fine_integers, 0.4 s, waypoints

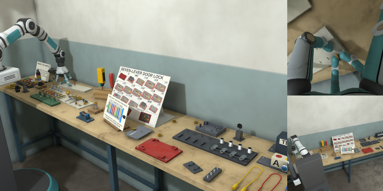R 693 132 19, 0 0 -100, 100 -5 0, 21, tips 0 -19 133, 113 -37 129, 11 15 133, -11 14 132, -109 -35 132. Base. Camera -876 -1740 750, 77 53 -35, 55 -83 -5
69273,13235,1902,22755,21604,-5,2057,0,-1886,13268,11329,-3701,12868,1095,1466,13277,-1060,1418,13247,-10947,-3549,13231,0,0,0

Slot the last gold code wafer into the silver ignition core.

69038,12883,2061,22810,21643,-2142,1990,0,-1789,13271,11345,-3714,12853,1097,1481,13273,-1116,1430,13213,-11320,-3662,12853,2,0,1
